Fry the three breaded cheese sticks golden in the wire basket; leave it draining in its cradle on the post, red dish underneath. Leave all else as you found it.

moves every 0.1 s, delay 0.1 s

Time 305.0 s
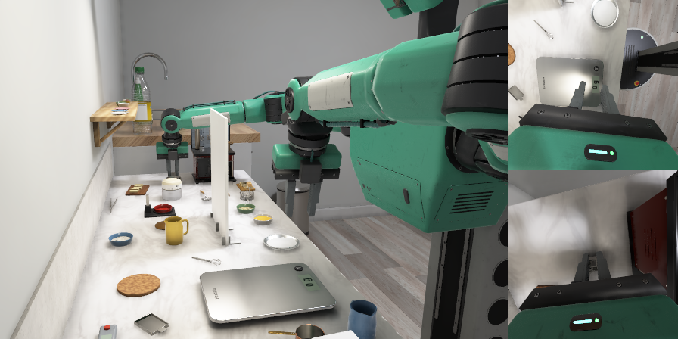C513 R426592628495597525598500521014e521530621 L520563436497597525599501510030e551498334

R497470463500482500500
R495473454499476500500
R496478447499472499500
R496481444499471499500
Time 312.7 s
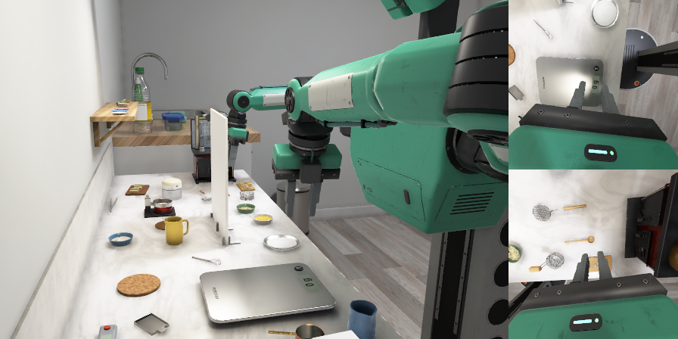C513 R481578604486599495467500594017e578520633 L520563436497597525599501510030e551499334

R523514519e521496495
R516511512e515500497
R508504505501499500500e506501499
Re501499500
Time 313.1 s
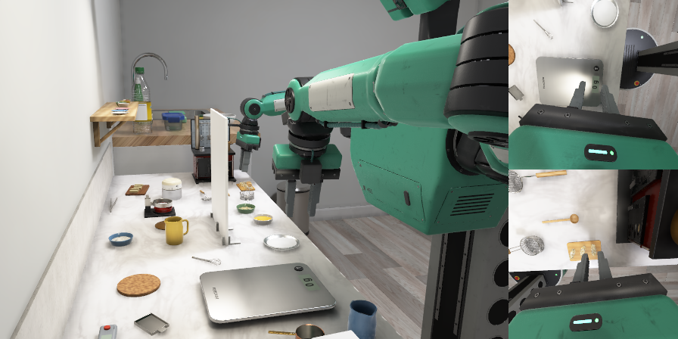C513 R490584614487599495466500594017e589518632 L520563436497597525599501510030e551499334

hold
hold
R501499499
hold
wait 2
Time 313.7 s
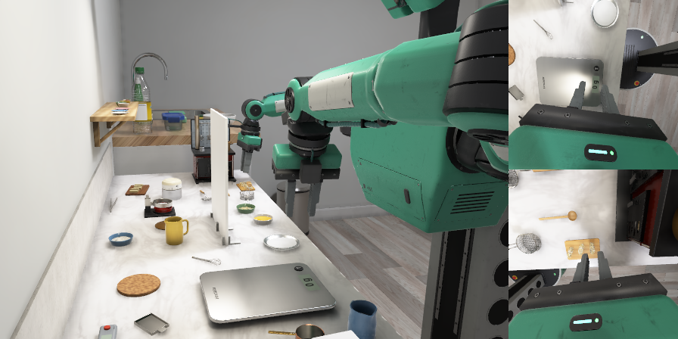C513 R491585614487599495465500594017e589518632 L520563436497597525599501510030e550498334

R500505499500502500500
R500512498
R499519498500502500500
R498520498
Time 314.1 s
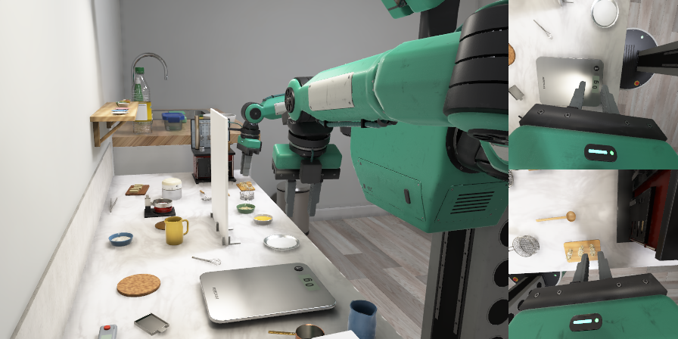C513 R491589614487599495467500594017e588518632 L520563436497597525599501510030e551498334

R499517499
R500512499500500500500
R500506499
hold
